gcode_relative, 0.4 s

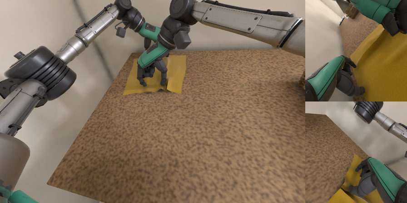R 547 188 818, -1 -1 -100, -30 95 0, 30, tips 15 15 124, 15 78 125, 6 43 75, -10 40 66, -22 39 60. L 738 235 818, 23 3 -97, -15 99 0, 44, tips 15 -7 125, 15 -88 125, 6 -44 74, -10 -40 66, -22 -39 60. Base. Head 22 28. Camera 243 34 1094, 59 33 -74, 35 -93 -14

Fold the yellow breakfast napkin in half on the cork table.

T1 G91 G1 X-0.4 Y-0.3 Z-5.5 A-0.1 B-0.1 C-0.1 S31.0
T2 G91 G1 X0.0 Y0.0 Z0.0 A0.0 B0.0 C0.0 S43.7
